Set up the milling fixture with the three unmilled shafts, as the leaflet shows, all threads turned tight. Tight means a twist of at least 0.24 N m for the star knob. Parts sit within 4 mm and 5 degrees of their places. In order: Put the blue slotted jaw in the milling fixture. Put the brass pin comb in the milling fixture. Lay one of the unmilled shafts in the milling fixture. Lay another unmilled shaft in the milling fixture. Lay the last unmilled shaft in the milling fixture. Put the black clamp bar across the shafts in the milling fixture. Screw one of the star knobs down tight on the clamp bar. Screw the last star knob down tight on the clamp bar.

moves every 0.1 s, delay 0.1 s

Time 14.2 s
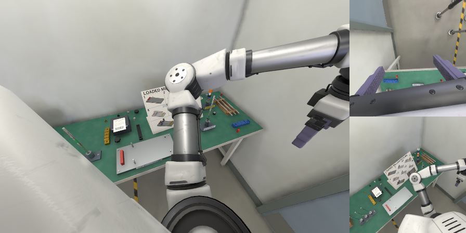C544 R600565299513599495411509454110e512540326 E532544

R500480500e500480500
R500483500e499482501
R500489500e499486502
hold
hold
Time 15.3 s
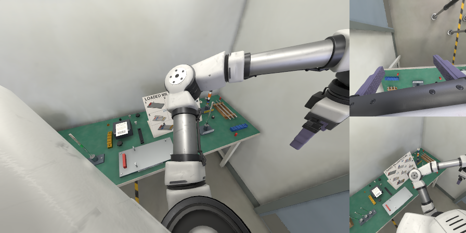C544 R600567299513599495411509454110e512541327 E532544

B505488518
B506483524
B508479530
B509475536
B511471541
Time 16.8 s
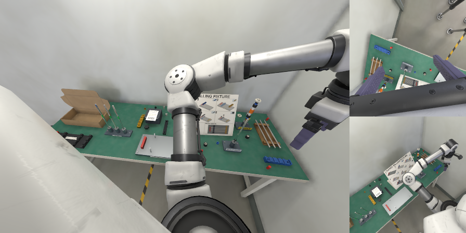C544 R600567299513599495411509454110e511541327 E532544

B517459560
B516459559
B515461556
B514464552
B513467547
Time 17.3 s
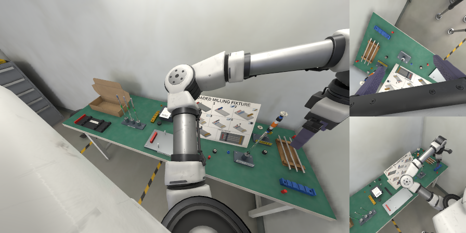C544 R600567299513599495411509454110e511541327 E532544

B512470543
B510473539
B509477534
B507481528
B505485522
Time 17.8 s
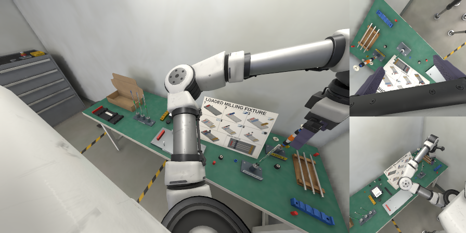C544 R600567299513599495411509454110e511541327 E532544

B504489515
B502493509
hold
hold
hold
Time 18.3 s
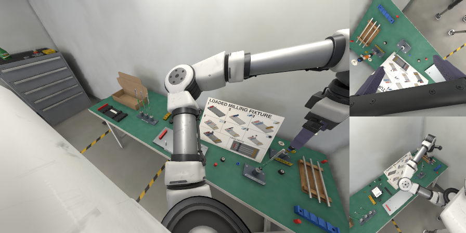C544 R600567299513599495411509454110e512541327 E532544

E488502
E462506
E428512
E401517
E391519
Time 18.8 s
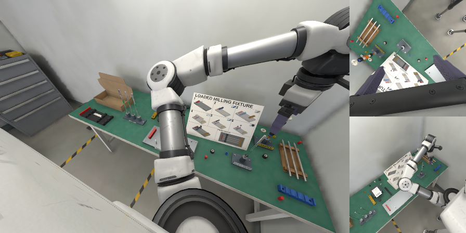C547 R580566320514599499425509435110e488540326 E518546

E400517
E429512
hold
hold
hold
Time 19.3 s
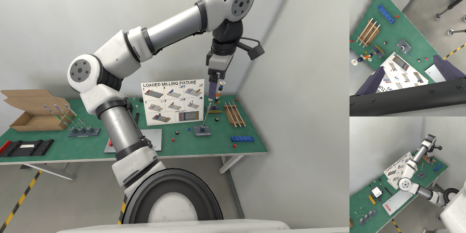C550 R543565342513599504453509412110e455539314 E497550

hold
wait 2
R501501500500500500460
R505506501503499499460
R511513503507497498460
R519521505510495497500
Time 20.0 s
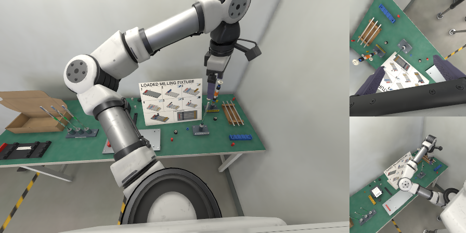C550 R545568343514599509456514412097e454540314 E497550

R525527506512494496460
R530533506513494495465e508507509
R533537506512493494500e514519518
R535538506509493494500e519522522
R536538505505493494500
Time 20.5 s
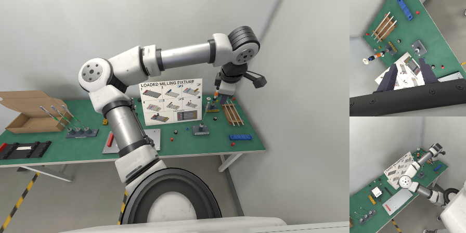C550 R561586346520593531469536412048e460546321 E497550

R535539504502493494500
R534539503501494494500
R534539503499494495500
R535539504498494495500
R535539504497494494500
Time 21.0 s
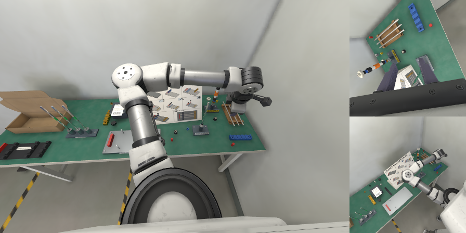C550 R579607348525591534483539409048e474553331 E497550

R534539503496494494500
R534539502495495495500
R534540502493495494500
R534540502490495494500
R534539501488495494500
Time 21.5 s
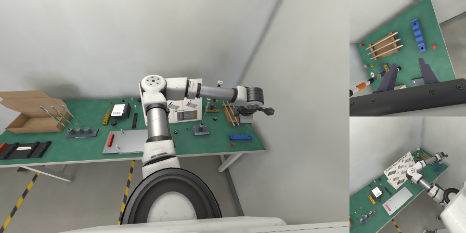C550 R598628350531591526496529404048e489568337 E497550

R532537500486497494500
R529536500485498494500e517540501
R524533500487498494500
R520530499489498495500
R513526500492499497500
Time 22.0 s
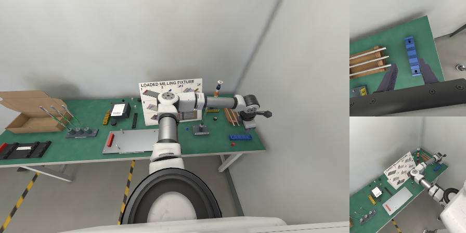C550 R612646349539592505502505400048e499587337 E497550

R507522500495500498500
R503513500498500499500
hold
hold
hold
hold
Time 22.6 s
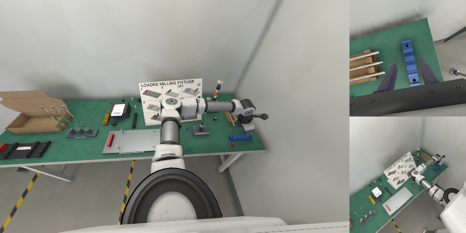C550 R614652349541591501503500400048e501591337 E497550

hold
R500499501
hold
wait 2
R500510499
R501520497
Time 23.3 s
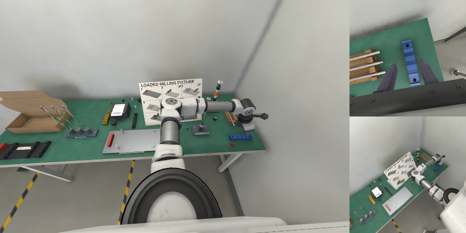C550 R614652349541591501503500400048e501592337 E497550

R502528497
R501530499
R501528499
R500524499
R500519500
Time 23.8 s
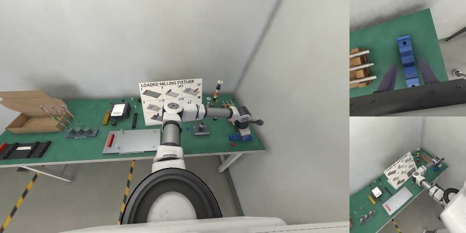C550 R615667348541591501502500400048e503599335 E497550

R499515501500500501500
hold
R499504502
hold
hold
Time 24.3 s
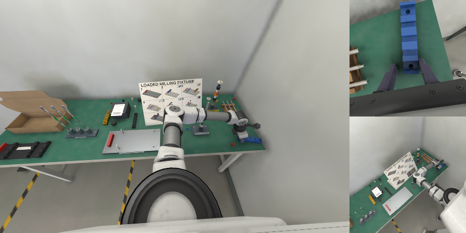C550 R615672348540591501502500400048e503601335 E497550

R500498499500503500500
R501497498500506500500
R503496496501509500500
R507495495501511499500
R517494494500509500500
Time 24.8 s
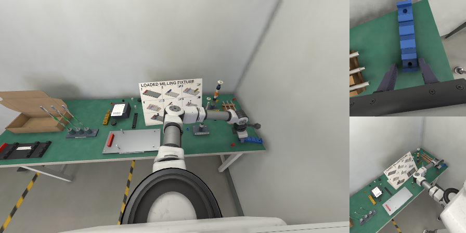C550 R616670347541591497490501401048e505600335 E497550

R527495493500505500500
R528498494500502500500
R524502496
R516506497
R510508498
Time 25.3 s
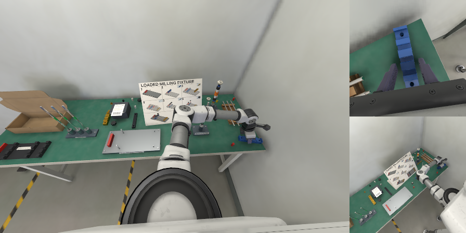C550 R628670345540591494485500401048e517600334 E497550

R504505500
R502502500
hold
R500500500
R500500500500500500460
R500500500500500500460
R500500500500500500460
hold
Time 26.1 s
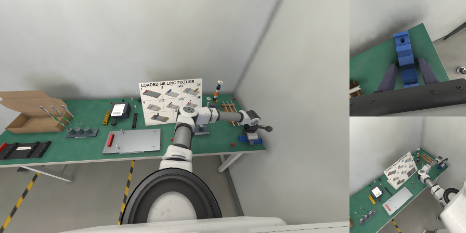C550 R630672344540591495485501401048e519600334 E497550

hold
R500500500500500500466
hold
hold
R500498500
R500487500
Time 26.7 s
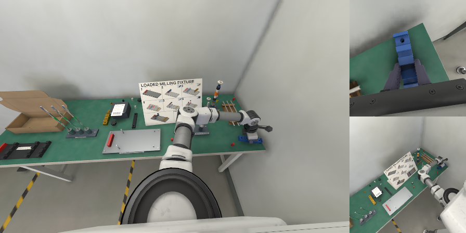C550 R629672344540591494485500401030e518600333 E497550

R499474500
R493462500500499499500
R483458499500496499500
R467468499500492500500
R453482498500489500500
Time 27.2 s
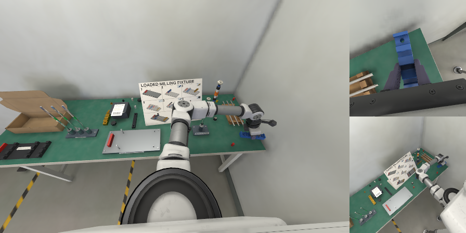C550 R622656344541591497492501400030e509592337 E497550

R446491498499487500500
R444493498499486500500
R444495498500487500500
R444496497500487500500e447500488
R444496497499487500500
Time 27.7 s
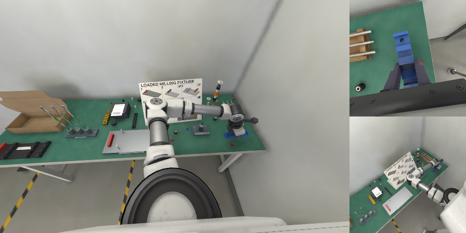C550 R593653343540591507516501401030e480589334 E497550

R444497498499487500500
R444497499500488500500
R444497498500489500500
R444497498500489500500
R444497499500489500500
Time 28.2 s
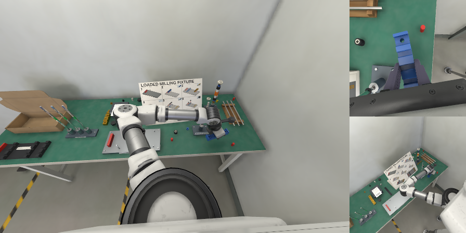C550 R563651341538591516537500407030e452588320 E497550

R444497499500489500500
R444496499500489500500
R444497499500489500500
R444497499500489500500
R444497500500489500500
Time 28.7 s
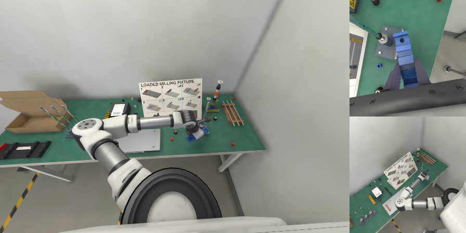C550 R534650341534591523555500417030e429585297 E497550

R443496500500489500500
R444496499500489500500
R444497499500488500500
R444497500500488501500
R444496500500487500500
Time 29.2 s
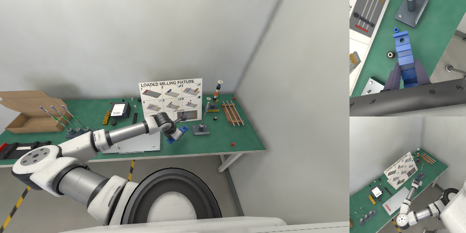C550 R504649340528591529572500430030e417579269 E497550

R444496500500486500500
R443497500500486500500
R443497501500485500500
R444497500500485500500
R444497500500485500500
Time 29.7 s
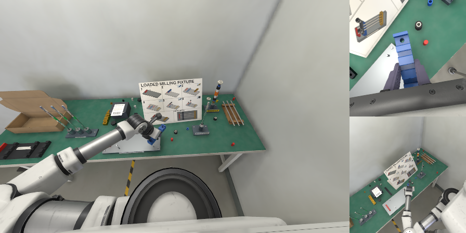C550 R473648340520591536588500452030e414575245 E497550

R444497500500485500500
R443497499500485500500
R443497499500485501500
R444497499500485501500
R444498500501485500500
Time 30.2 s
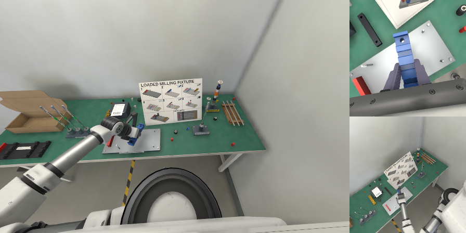C550 R443648340509592539598500478030e415573232 E497550

R446499499501485500500
R450499499500486500500
R456500499500488500500
R463502499500490500500
R473505499500492501500
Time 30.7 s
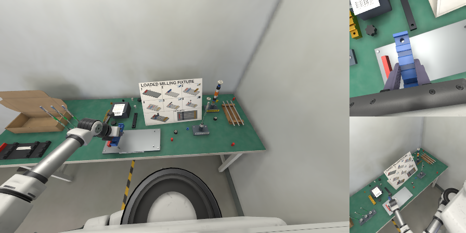C550 R418649340500591540600499502030e416574228 E497550

R481506499500495501500
R491504500
R497500500501499500500
hold
hold
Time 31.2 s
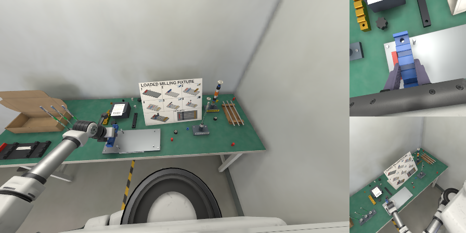C550 R413651340497591541600500507030e416575228 E497550

hold
hold
R500497499
hold
R500498499
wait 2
R501498499
R503498500
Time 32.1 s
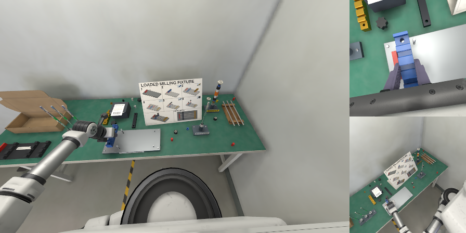C550 R413651339497591541600500507030e416575228 E497550

R505499501
R505500501
R505500501
R506499501
R506499501
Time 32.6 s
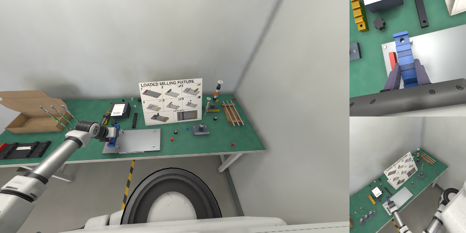C550 R416652340497591541600500507030e416576229 E497550

R505500500
R505501500
R505501501
R505500501
R505501500
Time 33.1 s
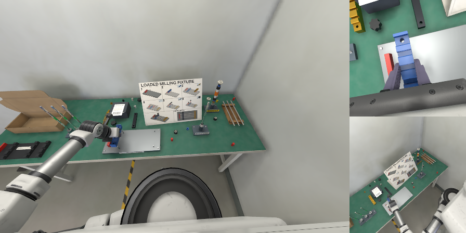C550 R418653341497591541600500507030e416576229 E497550

R504502500
R502502500
R501503500
R501504500
R501504500
